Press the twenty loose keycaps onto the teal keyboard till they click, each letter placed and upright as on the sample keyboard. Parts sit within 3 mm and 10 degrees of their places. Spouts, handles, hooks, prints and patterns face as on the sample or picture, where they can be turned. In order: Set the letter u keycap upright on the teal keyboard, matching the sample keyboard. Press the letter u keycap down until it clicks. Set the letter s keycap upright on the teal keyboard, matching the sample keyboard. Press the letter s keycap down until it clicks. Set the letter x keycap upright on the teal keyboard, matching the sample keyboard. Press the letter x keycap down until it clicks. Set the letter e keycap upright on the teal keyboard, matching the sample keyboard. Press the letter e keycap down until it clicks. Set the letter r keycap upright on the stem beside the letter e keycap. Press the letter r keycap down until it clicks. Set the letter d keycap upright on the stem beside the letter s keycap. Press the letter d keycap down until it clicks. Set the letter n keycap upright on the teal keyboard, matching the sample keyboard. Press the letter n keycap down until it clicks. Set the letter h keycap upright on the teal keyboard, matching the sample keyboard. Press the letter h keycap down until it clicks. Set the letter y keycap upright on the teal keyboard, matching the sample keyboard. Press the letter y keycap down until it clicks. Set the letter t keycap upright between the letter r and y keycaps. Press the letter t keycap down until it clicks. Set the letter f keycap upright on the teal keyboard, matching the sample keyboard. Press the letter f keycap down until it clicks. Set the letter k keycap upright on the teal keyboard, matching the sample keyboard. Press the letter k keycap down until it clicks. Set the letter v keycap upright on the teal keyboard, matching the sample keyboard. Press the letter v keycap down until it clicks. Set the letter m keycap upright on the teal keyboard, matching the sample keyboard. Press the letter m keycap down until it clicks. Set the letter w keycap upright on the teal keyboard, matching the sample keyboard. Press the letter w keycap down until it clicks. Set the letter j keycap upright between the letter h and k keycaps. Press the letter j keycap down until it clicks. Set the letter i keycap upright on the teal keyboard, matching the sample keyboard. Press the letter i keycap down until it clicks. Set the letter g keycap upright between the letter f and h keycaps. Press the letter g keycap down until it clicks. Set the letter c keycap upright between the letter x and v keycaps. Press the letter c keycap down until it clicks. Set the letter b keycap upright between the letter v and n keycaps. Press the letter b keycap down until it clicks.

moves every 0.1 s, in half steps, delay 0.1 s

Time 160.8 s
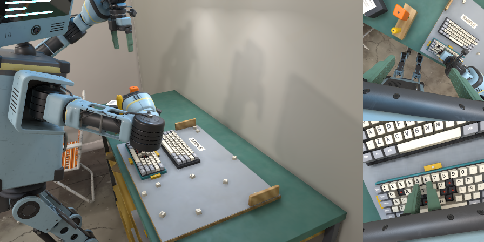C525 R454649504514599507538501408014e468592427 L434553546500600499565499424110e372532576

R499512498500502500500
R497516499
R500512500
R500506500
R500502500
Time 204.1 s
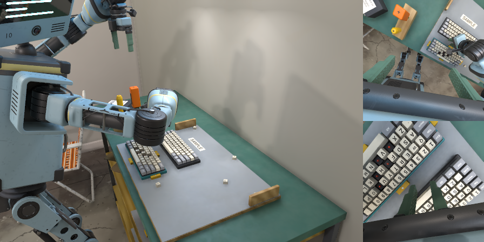C525 R469649513482598511525493597028e470590432 L434553546500600499565499424110e372532577

R618502465500574504500
R619502466500574504500
R616502465501574506500
R620502464502574505500e500492496
R620502464502574504500
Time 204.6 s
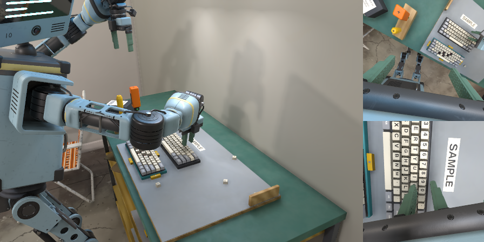C525 R505649501489597524586497551028e469589425 L434553546500600499565499424110e372532576

R622500465503574503500
R620500464503574503500
R620502464503574501500
R610512466504566500500
R592522472504556500500
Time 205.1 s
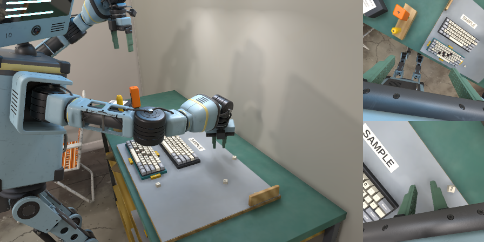C525 R535649491503596529600499490028e470589431 L434553546500600499565499424110e372532576

R568530480502542499500
R543534489501526497500
R521530497499512498500
R506522499
R501512502500500500500
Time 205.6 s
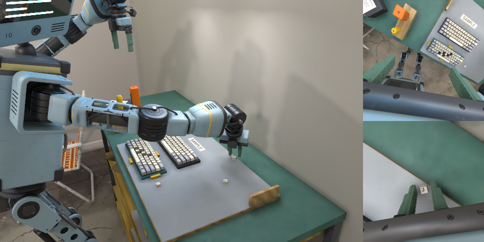C525 R548657487512595529593500463028e471592443 L434553546500600499565499424110e372532576

hold
hold
hold
hold
R498500501500500500482
hold
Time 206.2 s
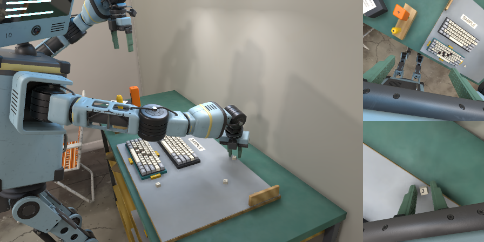C525 R548658487512595529593500463028e471592444 L434553546500600499565499424110e372532576

R500498500
hold
R498498501
R485494500500504500496
R470486501500508500504e496488438
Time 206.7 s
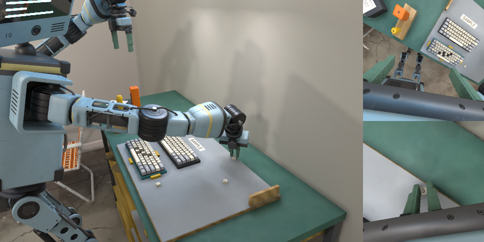C525 R547657487512595529592500462014e471592441 L434553546500600499565499424110e372532576

R452478500500512500500
R439472501500514500500
R428470501500516500500
R416472503499520503500
R405474503499524503500
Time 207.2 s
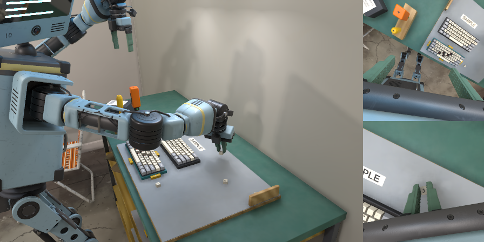C525 R529649488517595526586499448014e467587420 L434553546500600499565499424110e372532576

R394478504501526502500
R386486505501528502500
R382494505500528500500
R380498506500528500500
R380500506499530503500
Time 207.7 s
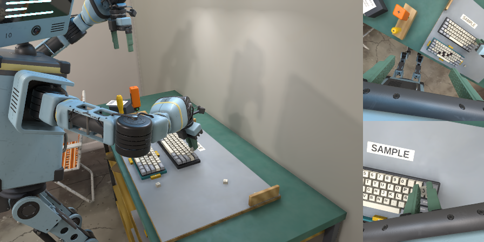C525 R498646490523595522570500428014e461584406 L434553546500600499565499424110e372532576

R381500508501530502500
R380502506501530502500e502502504
R380502506501530502500
R391506505500528500500
R406514505500524500500
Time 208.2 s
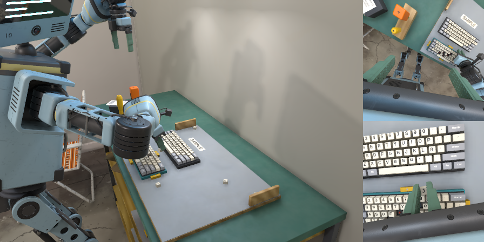C525 R469646492526595516550501413014e461585407 L434553546500600499565499424110e372532576

R427516504501518502500
R451514502501512502500
R474510501500506500500
hold
hold
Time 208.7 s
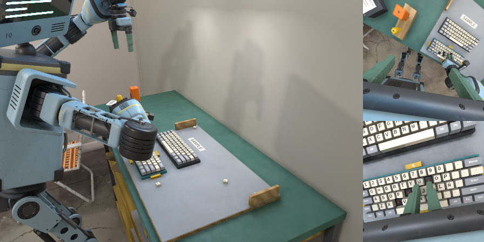C525 R454649492528595513538501408014e464591413 L434553546500600499565499424110e372532576

hold
R499500503
R499504503500502500500
R499510503
R501516502
R500512500
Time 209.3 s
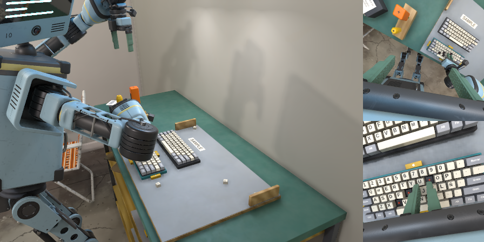C525 R454651493528595512538501407014e464592414 L434553546500600499565499424110e372532576

hold
hold
R499500498500500500514
hold
hold
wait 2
